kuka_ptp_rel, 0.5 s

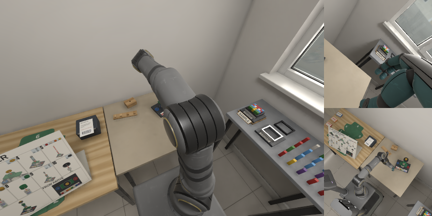R joints -42 7 -43 98 -34 80 101, 437 -100 334, 2 -3 -100, -8 -100 3, 53, tips 13 7 104, 18 72 105, 3 72 105. Torso joints 578. Base. Camera 11 125 749, 62 -27 -74, -40 -92 0

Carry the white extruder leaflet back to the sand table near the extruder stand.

PTP_REL {A1 0.07, A2 0.02, A3 -0.04, A4 -0.01, A5 0.03, A6 -0.07, A7 -0.09}
GRIP(53.1)
SET_base({forward -13.4, left 137.1, turn_left -0.22})
